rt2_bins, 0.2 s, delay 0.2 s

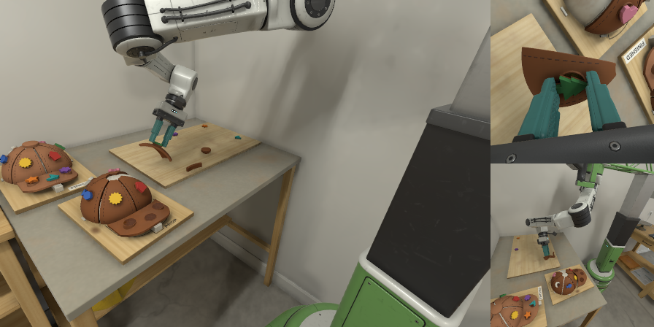R 621 261 971, -21 54 -81, 14 84 52, 32. Base. Camera -128 496 1304, 69 -56 -47, -59 -80 8

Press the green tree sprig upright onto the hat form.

0 102 151 129 148 112 145 255 128 128 128
